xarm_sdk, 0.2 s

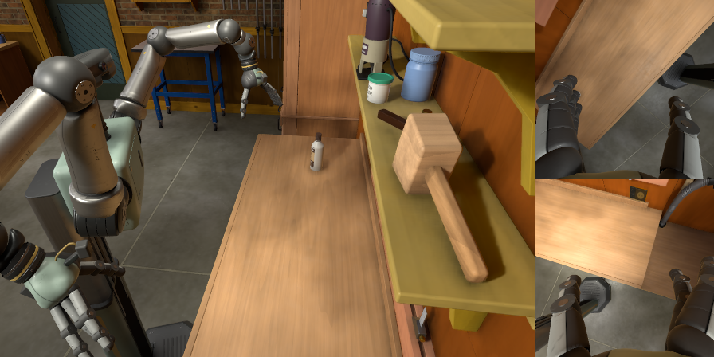R 146 -527 1465, 60 -2 -80, 1 -100 3, 126, tips 0 -76 145, 23 101 131, 0 74 147, -23 101 131. L 577 242 1462, 18 -21 -96, -95 -27 -12, 126, tips 0 76 145, 23 -74 147, 0 -74 147, -23 -74 147. Camera 352 -962 2009, 16 80 -58, 98 -21 -2
right.set_servo_cartesian([145.8, -527.0, 1464.7, 178.0, -37.1, 1.6])
right.set_gripper_position(850)
right.move_thumb(0.0, -75.8, 145.0)
right.move_index(23.0, 100.7, 130.6)
right.move_middle(0.0, 73.6, 146.7)
right.move_ring(-23.0, 100.7, 130.6)
left.set_servo_cartesian([577.0, 242.4, 1462.4, -173.1, -14.4, -75.7])
left.set_gripper_position(850)
left.move_thumb(0.0, 75.7, 144.9)
left.move_index(23.0, -74.1, 146.5)
left.move_middle(0.0, -74.1, 146.5)
left.move_ring(-23.0, -74.1, 146.5)

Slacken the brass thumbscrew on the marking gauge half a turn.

right.set_servo_cartesian([160.2, -530.3, 1461.1, 175.6, -37.6, 0.1])
right.set_gripper_position(845)
right.move_thumb(0.0, -70.7, 145.0)
right.move_index(23.0, 101.5, 129.8)
right.move_middle(0.0, 69.1, 146.8)
right.move_ring(-23.0, 101.5, 129.8)
left.set_servo_cartesian([576.7, 242.1, 1462.6, -173.1, -14.5, -75.8])
